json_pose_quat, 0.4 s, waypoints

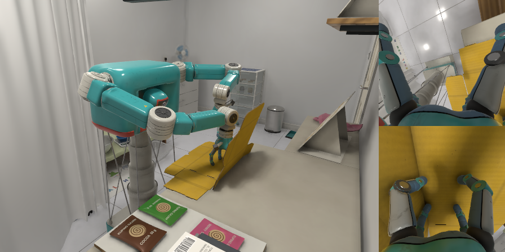R 477 20 815, -1 0 -100, -71 71 1, 76, tips 0 -45 123, 46 0 123, 0 45 123, -42 0 123. L 329 265 886, -16 34 -93, 91 42 0, 126, tips 0 98 106, 99 0 106, 0 -96 109, -96 0 109. Base. Camera 857 -855 1327, -51 79 -34, 84 55 2
{"right": {"position": [0.477, 0.020, 0.815], "rotation": [0.002, 0.383, -0.924, -0.003], "gripper": 0.076, "thumb": [0.000, -0.045, 0.123], "index": [0.046, 0.000, 0.123], "middle": [0.000, 0.045, 0.123], "ring": [-0.042, 0.000, 0.123]}, "left": {"position": [0.329, 0.265, 0.886], "rotation": [0.162, -0.531, -0.826, -0.102], "gripper": 0.126, "thumb": [0.000, 0.098, 0.106], "index": [0.099, 0.000, 0.106], "middle": [0.000, -0.096, 0.109], "ring": [-0.096, 0.000, 0.109]}, "base": [0.000, 0.000, 0.000]}

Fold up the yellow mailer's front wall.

{"right": {"position": [0.478, 0.018, 0.805], "rotation": [-0.001, 0.382, -0.924, -0.001], "gripper": 0.075, "index": [0.038, 0.000, 0.123], "middle": [0.000, 0.044, 0.123], "ring": [-0.051, 0.000, 0.124]}, "left": {"position": [0.290, 0.231, 0.874], "rotation": [0.152, -0.485, -0.857, -0.085], "middle": [0.000, -0.099, 0.105], "ring": [-0.099, 0.000, 0.105]}}
